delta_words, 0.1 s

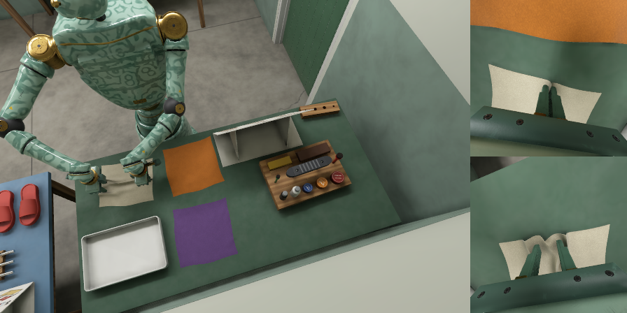R -618 1185 352, -1 100 0, -20 0 98, 32. L -416 1186 387, 0 100 0, 19 0 -98, 3. Base. Camera 2000, 0 92 39, 100 0 0

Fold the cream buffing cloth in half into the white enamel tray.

R left 1 up 7 away 1 tipaway 0 open 12 L right 1 down 3 tipaway 0 open 3 B500500500
